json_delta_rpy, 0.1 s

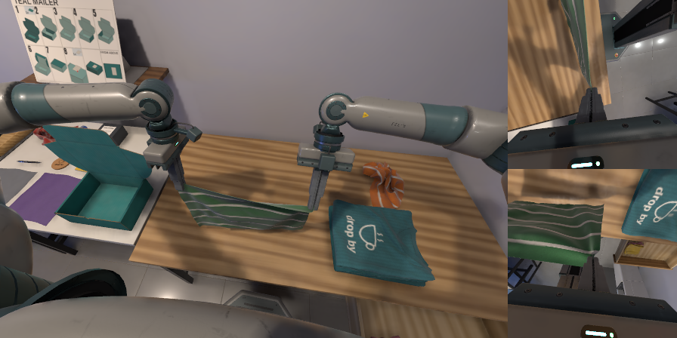R 418 -104 1147, -49 -1 -87, 0 -100 0, 2. L 412 285 1153, -18 0 -98, -98 0 18, 2. Base. Head 10 52. Camera 130 14 1650, 60 11 -79, 17 -98 0

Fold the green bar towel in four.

{"right": {"grip": 0.01}, "left": {"grip": 0.00}}
